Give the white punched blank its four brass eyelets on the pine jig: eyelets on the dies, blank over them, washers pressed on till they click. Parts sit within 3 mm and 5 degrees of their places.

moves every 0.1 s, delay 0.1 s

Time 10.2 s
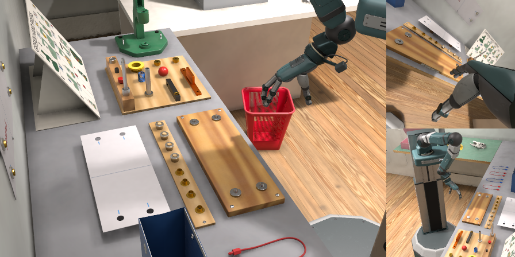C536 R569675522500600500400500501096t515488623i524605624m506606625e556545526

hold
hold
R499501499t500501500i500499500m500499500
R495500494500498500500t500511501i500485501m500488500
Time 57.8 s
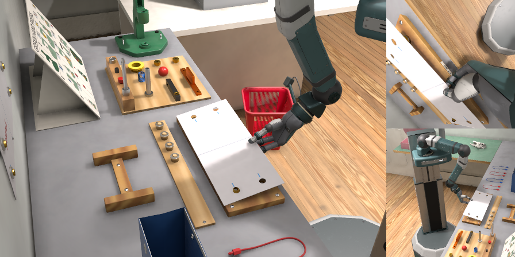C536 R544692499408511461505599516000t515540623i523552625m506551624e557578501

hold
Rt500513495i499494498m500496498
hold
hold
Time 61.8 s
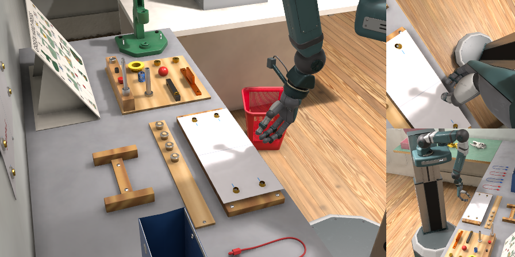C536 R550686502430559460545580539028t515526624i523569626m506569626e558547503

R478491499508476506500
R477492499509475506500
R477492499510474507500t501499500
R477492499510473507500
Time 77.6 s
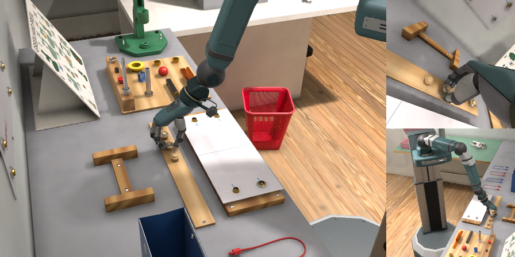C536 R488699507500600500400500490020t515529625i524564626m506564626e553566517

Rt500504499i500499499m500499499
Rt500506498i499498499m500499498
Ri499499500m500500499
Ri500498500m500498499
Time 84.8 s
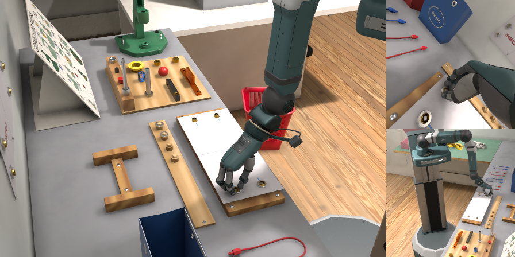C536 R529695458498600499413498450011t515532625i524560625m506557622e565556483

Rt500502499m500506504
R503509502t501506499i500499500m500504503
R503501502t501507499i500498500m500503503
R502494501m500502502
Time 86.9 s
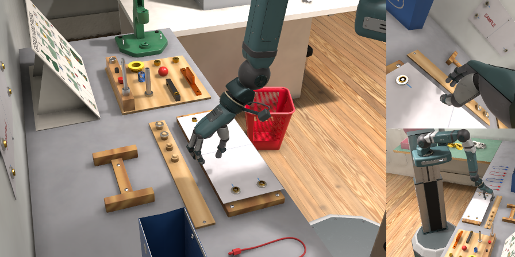C536 R512687481500600500405500470032t515524624i524570625m506570625e559549500

R470500541501509500500
R470500541500509500500
R470500540500509501500
R470500540500508501500
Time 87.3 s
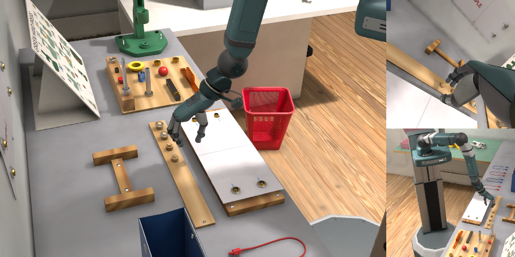C536 R500687498500600500401500484032t515524624i524570625m506570625e555551511

R471501539500508500500
R473503537500507500500
R480506528501505500500
R487508519500503501500
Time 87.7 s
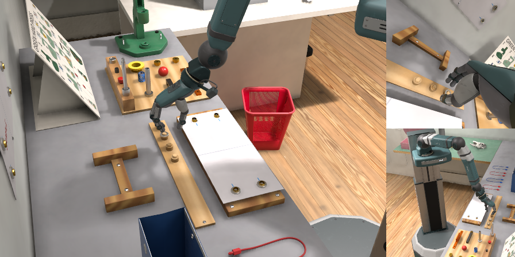C536 R487688514500600500400500496032t515524624i524570625m506570625e553556521

R494507510
R498504504
R500502501500500500500
hold
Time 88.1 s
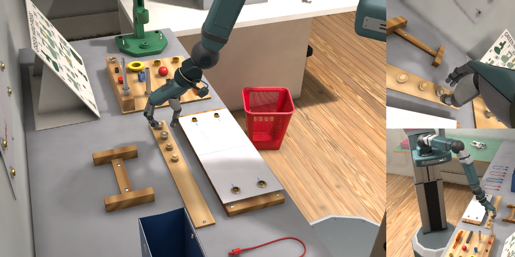C536 R484691519500600500400500499032t515524624i524570625m506570625e553560524

hold
R500510500
R500519500
R500519500
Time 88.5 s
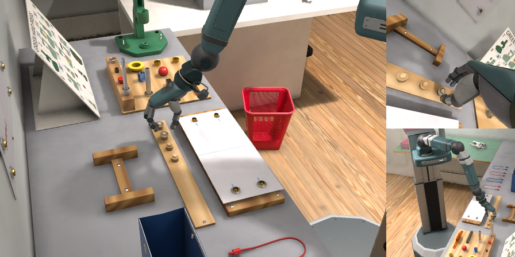C536 R484694519500600500400500499032t515524624i524570625m506570625e553562524

R500513500
R501506500
hold
R500500500
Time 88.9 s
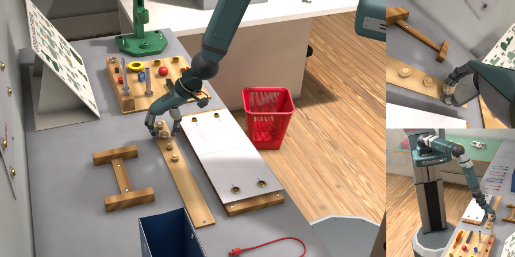C536 R484698519500600500400500499032t515524624i524570625m506570625e553567524

Rt500506500i500495500m500495500
hold
Rt500506500i500495500m500495500
Rt500505500i500495500m500495500
Rt500504500i500495500m500495500
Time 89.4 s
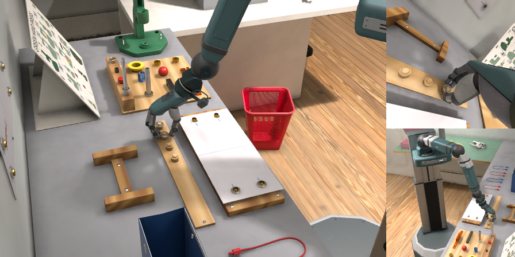C536 R484699519500600500400500499022t515529624i524565625m506566625e553567524

Rt500499500i499500500m500497500
Rt501504499i499498499m500499499
Rt501507498m500499499
Ri500496499m500498499
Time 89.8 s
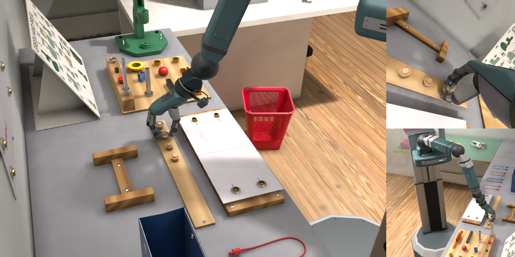C536 R484698519500600500400500499020t515529625i523564626m506563626e553567524

Rm500497499
hold
Rt500506499
hold
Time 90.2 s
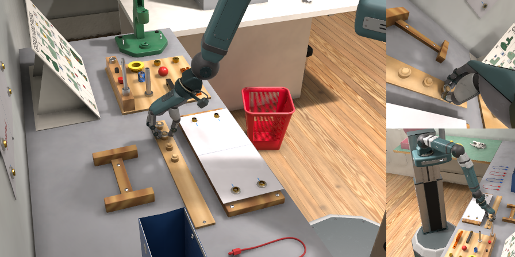C536 R484699519500600500400500499018t515530624i524563625m506563625e553567524

R500499500
R500493500
R501485501
R508475505
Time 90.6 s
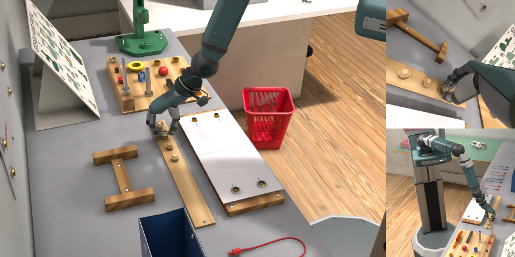C536 R484696519500600500400500499018t515530625i524563625m506563625e553566524

R517470509500501500500
R530478516500503500500
R540489521500505500500
R544497524500505499500
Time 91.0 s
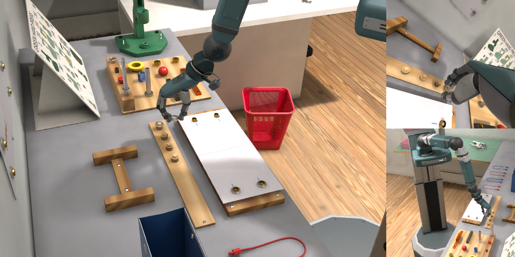C536 R493686524499600500400499502018t515530625i524563625m506563625e554553526

R545500525500505499500
R545501525500506500500
R542501523500506500500
R533503519500505499500
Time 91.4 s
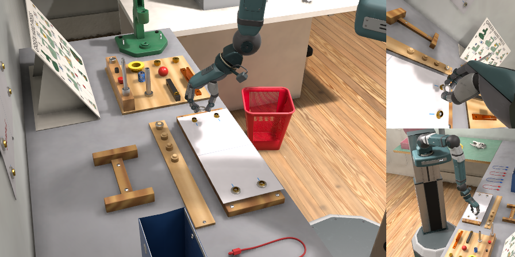C536 R513686534499600500401499510018t515530625i524563625m506563625e555547533

R524505514500503499500
R513505508500502499500
R505503503
hold
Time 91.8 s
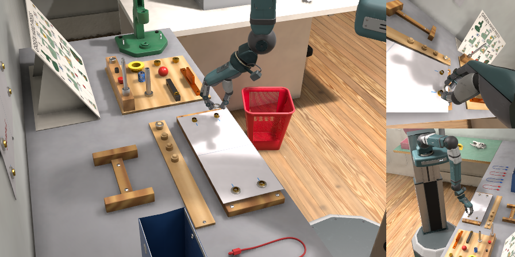C536 R522688539500600500401500515018t515530625i524563625m506563625e556547538

hold
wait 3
R499507501
R499513501
R500513501
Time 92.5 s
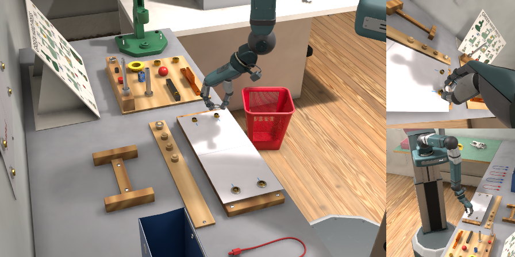C536 R522689539500600500401500515018t515530625i524563625m506563625e556548538

R500510500
R501508500
R500506500t500505499i500498500
Rt500502500i500499500m500499500
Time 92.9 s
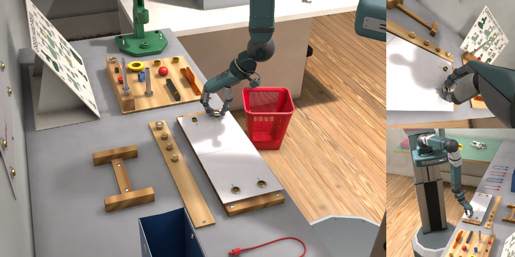C536 R522694539500600500401500515018t515530625i524563625m506563625e555553538

Rt500499500i500501500m500501500
Rt500497500i500503500m500503500
Rt500496500i500504500m500504500
hold
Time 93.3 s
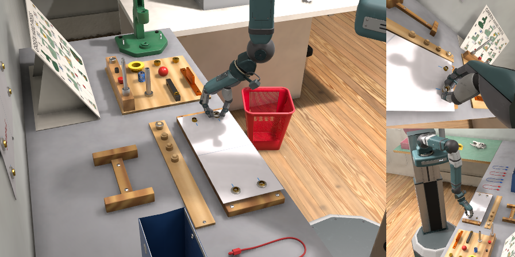C536 R522695539500600500401500515021t515529625i524565626m506565626e555554538

Rt500497500
Rt500497500
hold
R500496500
R500492500t500506500i499493500m500494500
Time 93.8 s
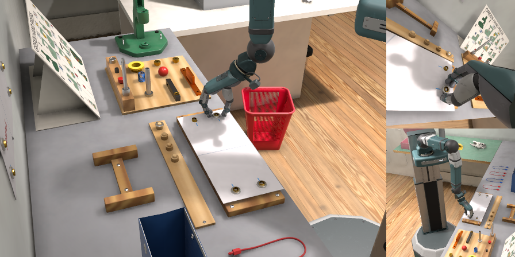C536 R522695539500600500401500515027t515525625i524568626m506567626e555554538

R500494500
Rt500506500i500493500m500494500
Rt500505500m500496500
Rt500504499i500497499m500497499
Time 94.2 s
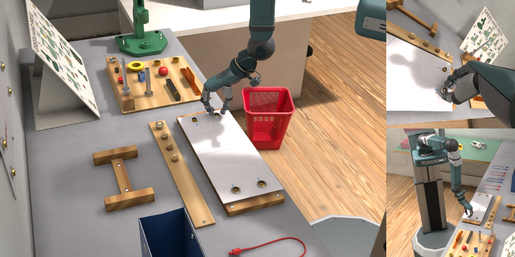C536 R522693539500600500401500515016t515531625i524561626m506562626e555552538

Rt500503500i500499500
hold
hold
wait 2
R500502500
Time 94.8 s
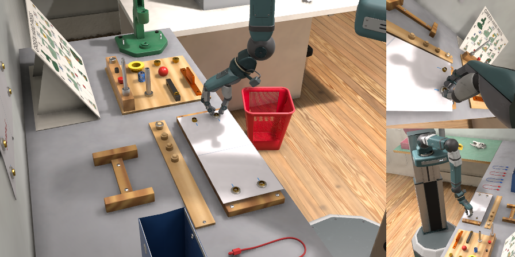C536 R522693539500600500401500515010t515534625i524559626m506559625e555552538

R500505500
R500506500
R501507500m500501501
R501511500500500500500
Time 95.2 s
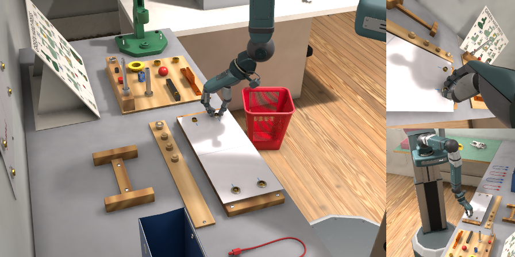C536 R521694539500600500401500515009t515534625i524559626m506558624e555553538

R502515500i500500499
R502516500t500501499
R502517500m501504504
R502518500m501505504
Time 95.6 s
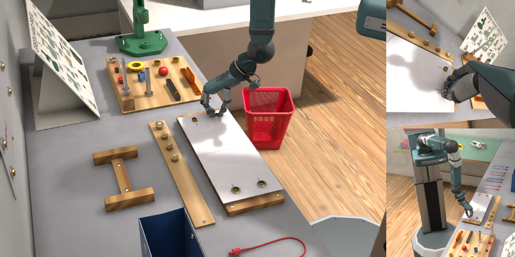C536 R521695539499600500401499515011t515532624i524559625m506557622e554555538

R503516500t501505499m500505503
R503509499t501507499i499498500m500504503
R503501499
R502493500m500502502
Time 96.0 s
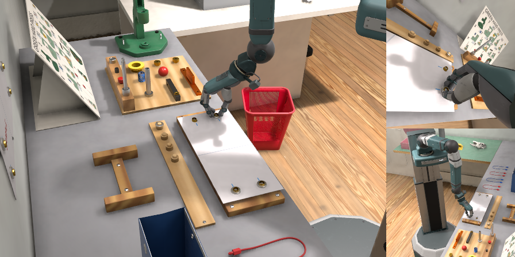C536 R521694539500600500401500515010t515534624i524559625m506558622e554554538

R501488500t500504499
R500488500t499497501i501501500m500500501
R501493499
R500497500
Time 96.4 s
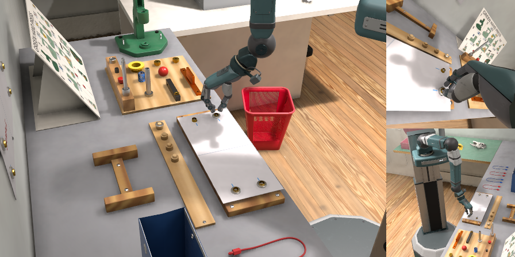C536 R522690539500600500401500515007t515537624i524558625m506560625e555550538

R499498500
hold
hold
hold
R499495500t500489500i500512500m500511500
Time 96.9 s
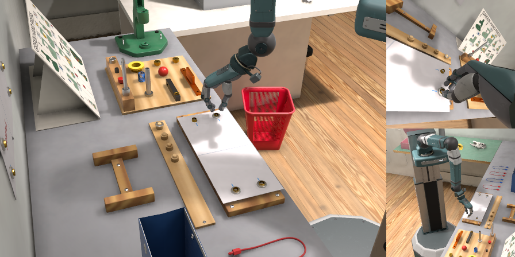C536 R522690539500600500401500515010t515534624i524559625m506559625e555549538

R495491499
R483493497500499500500
R470497495500498500500i500503500
R460500493500497500500
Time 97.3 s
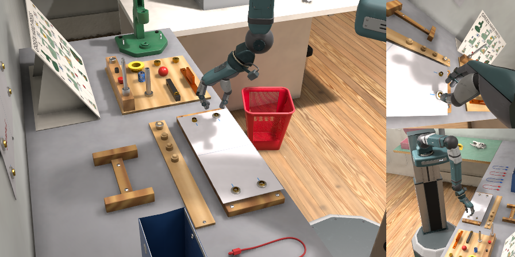C536 R518687539500600500401500514030t515525624i524570625m506570625e556547537

R455500491500497500500
R454500491500497500500
R454500491500497500500
R455501492500498501500
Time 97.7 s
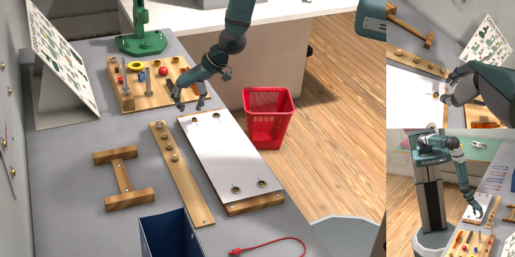C536 R500687535500600500401500510032t515524624i524570625m506570625e555550534

R458503492500498501500
R469506494
R480508496500499501500
R490507498
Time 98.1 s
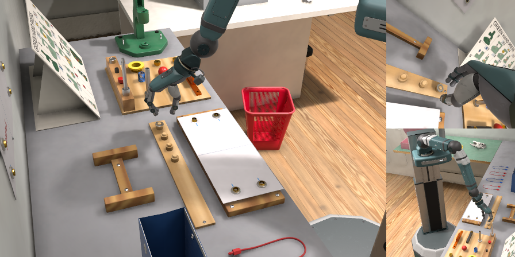C536 R482689532501600500400501507032t515524624i524570625m506570625e553559531

R497504499
R501502500
hold
hold
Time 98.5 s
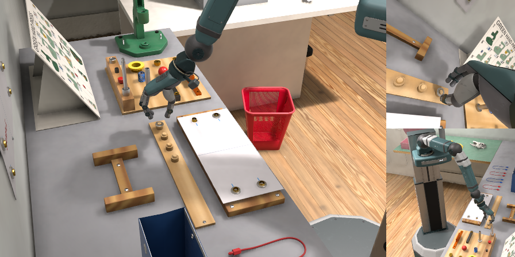C536 R479691532500600500400500507032t515524624i524570625m506570625e553562531

hold
R500510500
R500519500
R500519500
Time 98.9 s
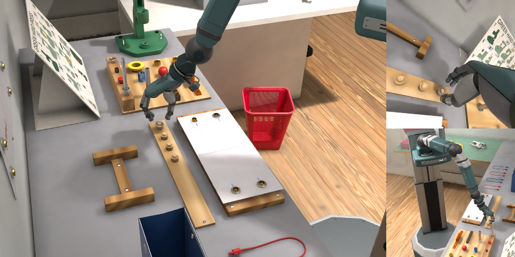C536 R480694532500600500400500507032t515524624i524570625m506570625e553564531

R500513500
R501507499
hold
hold
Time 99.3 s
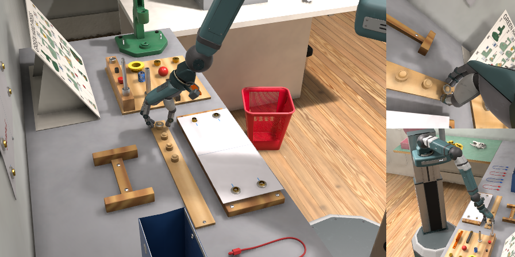C536 R480699532500600500400500507032t515524624i524570625m506570625e553570531

Rt500506500i500496500m500495500
hold
Rt500506500i500496500m500495500
Rt500505500i500496500m500495500
Rt500504500i500496500m500495500
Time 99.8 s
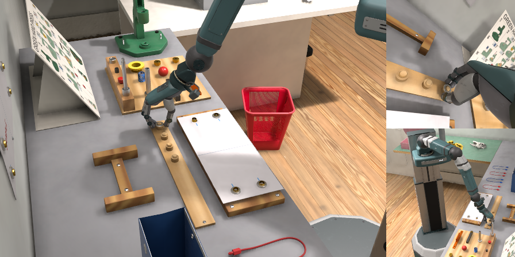C536 R480699532500600500400500507022t515529624i524567625m506566625e553570531

Rt500499500i500496500m500499500
Rt500503499i499500500m500499499
Rt501507498i499499499m500497498
Rt501507498i499500499m500498499
